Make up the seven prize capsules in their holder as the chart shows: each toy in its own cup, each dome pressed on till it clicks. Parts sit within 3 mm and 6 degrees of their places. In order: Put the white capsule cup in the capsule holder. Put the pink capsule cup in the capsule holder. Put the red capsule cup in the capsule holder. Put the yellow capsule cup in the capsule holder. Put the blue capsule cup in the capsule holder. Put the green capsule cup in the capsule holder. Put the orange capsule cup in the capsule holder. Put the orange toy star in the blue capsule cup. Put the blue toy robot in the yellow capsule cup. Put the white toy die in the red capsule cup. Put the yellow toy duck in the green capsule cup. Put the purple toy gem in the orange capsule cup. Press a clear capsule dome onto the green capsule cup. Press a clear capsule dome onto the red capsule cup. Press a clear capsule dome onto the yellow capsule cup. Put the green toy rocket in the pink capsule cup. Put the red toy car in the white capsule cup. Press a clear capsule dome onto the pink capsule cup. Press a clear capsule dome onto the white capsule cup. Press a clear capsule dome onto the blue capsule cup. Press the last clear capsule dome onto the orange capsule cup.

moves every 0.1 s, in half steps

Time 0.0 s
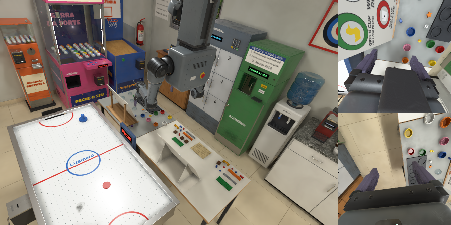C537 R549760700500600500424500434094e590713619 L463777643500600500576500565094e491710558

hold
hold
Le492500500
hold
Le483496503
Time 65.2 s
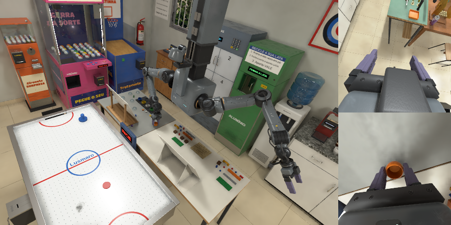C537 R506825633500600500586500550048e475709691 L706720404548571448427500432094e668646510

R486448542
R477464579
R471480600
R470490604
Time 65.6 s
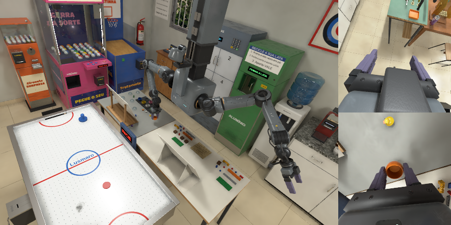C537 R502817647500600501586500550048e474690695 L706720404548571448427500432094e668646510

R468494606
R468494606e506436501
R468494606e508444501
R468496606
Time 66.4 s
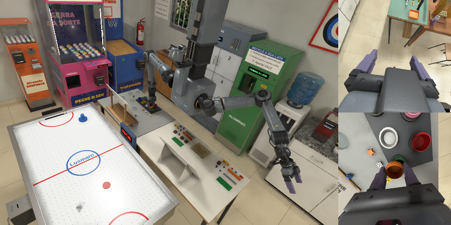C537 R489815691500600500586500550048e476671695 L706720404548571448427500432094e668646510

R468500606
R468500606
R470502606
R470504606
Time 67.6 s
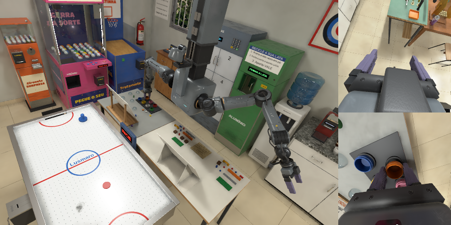C537 R474821742500600500586500550048e477689697 L706720404548571448427500432094e668646510

R500502498
R500510498
R500518500
R500520500
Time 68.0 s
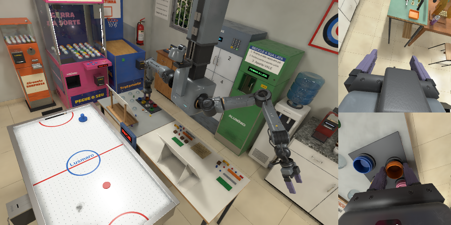C537 R474823742500600500586500550048e477691697 L706720404548571448427500432094e668646510

R500516500
R500510500
hold
hold
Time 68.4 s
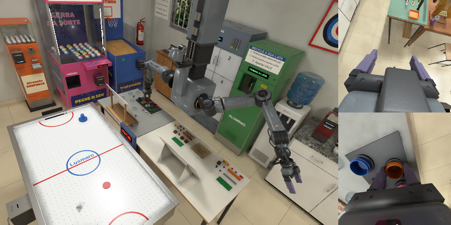C537 R474825742500600500586500550048e478693697 L706720404548571448427500432094e668646510

R500500500500500500515
hold
hold
hold
hold
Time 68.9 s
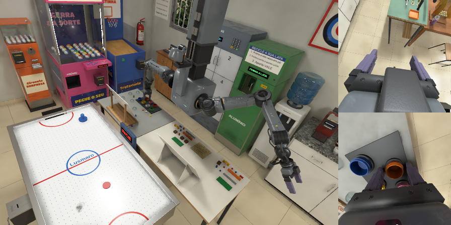C537 R474825742500600500586500550063e478693697 L706720404548571448427500432094e668646510

hold
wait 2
R500476500500500500476
R498454491
R493456460500506500500
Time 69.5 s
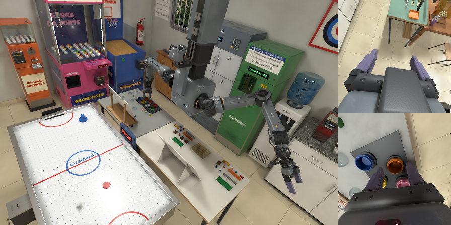C537 R473820741500600500586500550063e477687697 L706720404548571448427500432094e668646510

R492472425498512500500
R491486407498512500500
R489492404500512498500
R487496404500514498500
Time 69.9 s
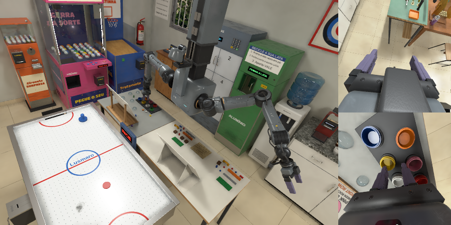C537 R471816720500600500591500541039e475675695 L706720404548571448427500432094e668646510

R487498404500514500500
R489502404498512500500
R489506406498512500500
R490514413500514500500
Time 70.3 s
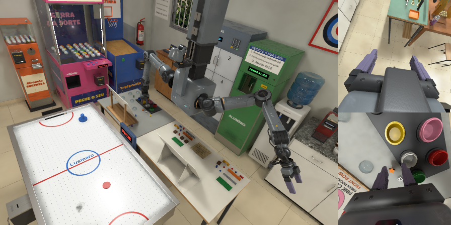C537 R468816699500600500595500532039e475671694 L706720404548571448427500432094e668646510

R491520427500512500500
R498516457
R498510487
hold
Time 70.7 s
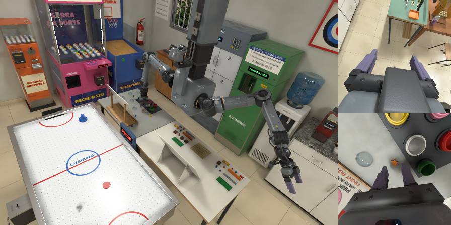C537 R468819692500600500596500528039e475674695 L706720404548571448427500432094e668646510

hold
hold
R500524502500502500500
R499546504500504500500
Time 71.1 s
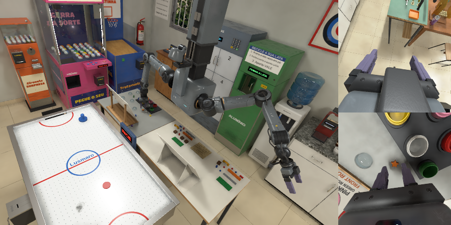C537 R467823692500600500596500527039e475676695 L706720404548571448427500432094e668646510

R502548500
R500534500
R498518502
hold
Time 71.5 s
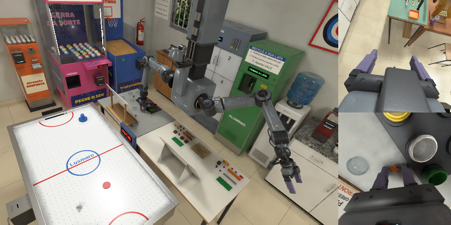C537 R467829692500600500597500526039e474684695 L706720404548571448427500432094e668646510

hold
hold
R500500500500500500483
hold
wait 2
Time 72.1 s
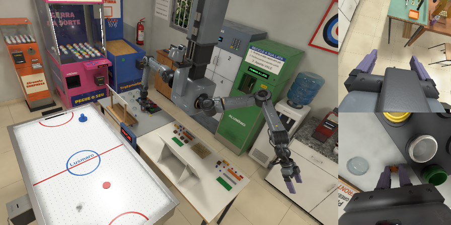C537 R467829692500600500597500526025e474684695 L706720404548571448427500432094e668646510

hold
hold
R499488504500502500497
R495464513
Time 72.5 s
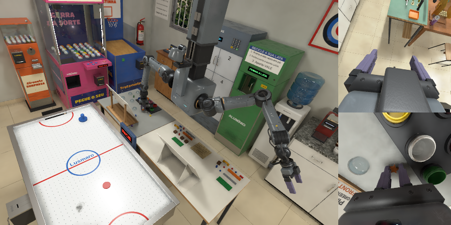C537 R467827693500600500597500525024e474683695 L706720403548571448427500432094e668646510

R486450540500504500500
R476456575500508500500
R472468596500510500500
R469474602500512500500
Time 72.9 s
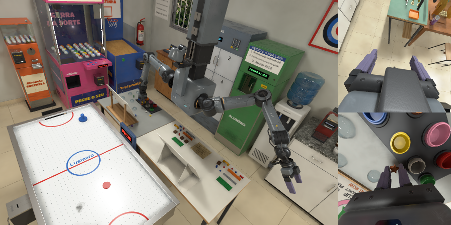C537 R462819710500600500598500519024e475675695 L706720404548571448427500432094e668646510

R467478602500512500500
R466482604500510500500
R469492598500510500500
R473506589500510500500
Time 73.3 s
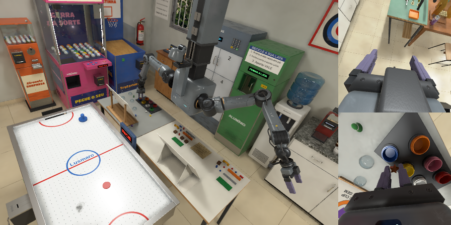C537 R455816732500600500599500511024e475679695 L706720404548571448427500432094e668646510

R480512561500508500500
R493510527
R499506506
hold
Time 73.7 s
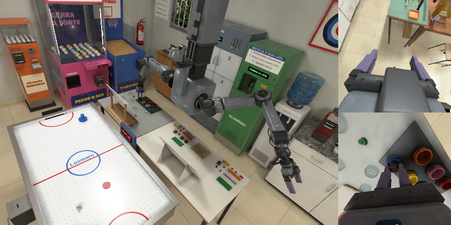C537 R453818737500600499600500509024e475686696 L706720404548571448427500432094e668646510

hold
hold
R500512500
R500524500
R500518500
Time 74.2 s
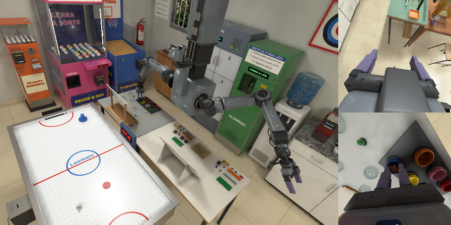C537 R453820737500600500600500509024e475688696 L706720404548571448427500432094e668646510

R500506500
R500500502502498500500
R500500500
R500500498500500500500
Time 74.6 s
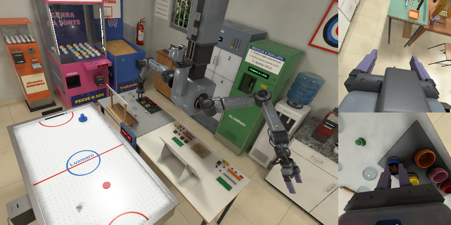C537 R453821737500600500600500510024e475689696 L706720404548571448427500432094e668646510

R500500500500500500519
hold
hold
hold
hold
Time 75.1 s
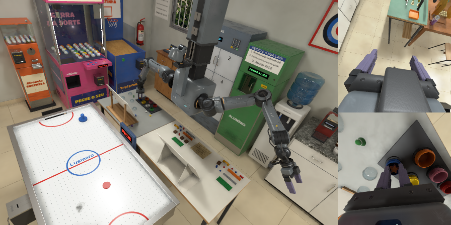C537 R453821737500600500600500510024e475689696 L706720404548571448427500432094e668646510

hold
R500498500
R500490500
R498482500
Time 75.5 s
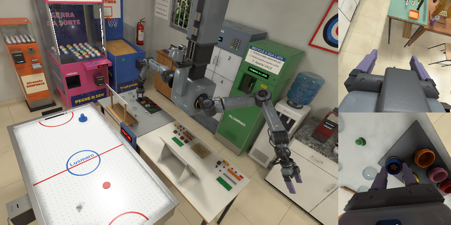C537 R453821737500600500600500510043e475688696 L706720404548571448427500432094e668646510

R498486500
R500496500
hold
hold
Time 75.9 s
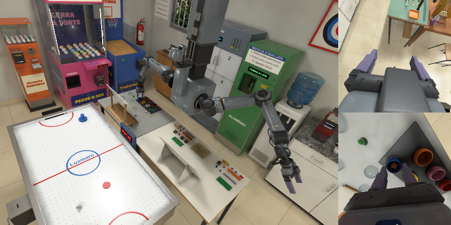C537 R453819737500600500600500510043e475686696 L706720404548571448427500432094e668646510

R499492473500502500482
R498484445500504500500
R495484418500506500500
R498490402500506500500
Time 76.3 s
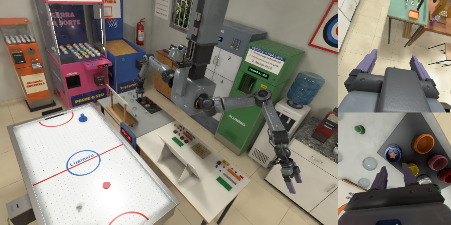C537 R453816727500600500600500507043e475679695 L706720404548571448427500432094e668646510

R498494394498506500500e508466501
R498496394498508500500e506478501
R496498393500508500500e500486498
R498500394500506498500e496498497
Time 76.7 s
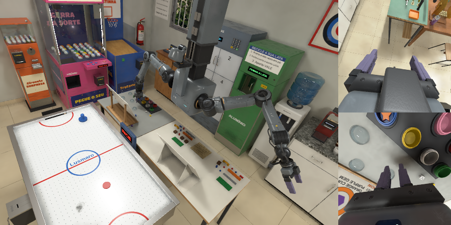C537 R452815703500600500600500501025e476673695 L706720404548571448427500432094e668646510

R496502391498506500500e498504500
R496504391498506500500
R498506394500508500500
R497508396500508500500
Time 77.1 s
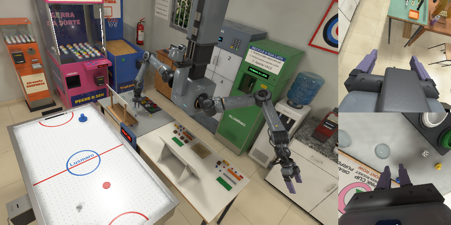C537 R451816680500600500600500496025e475676695 L706720404548571448427500432094e668646510

R498514404500506500500
R497520416500504500500
R499518451
R499510484
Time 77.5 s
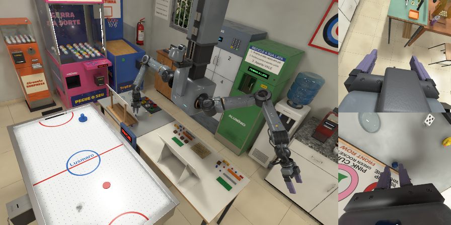C537 R451819662500600500600500493025e473684694 L706720403548571448427500432094e668646510

hold
hold
hold
R500516500500504498500
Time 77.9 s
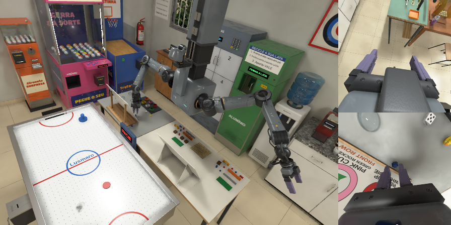C537 R451819662500600500600500493025e473685694 L706720404548571448427500432094e668646510

R498532502500508498500
R500532500
R500522500
R500512500
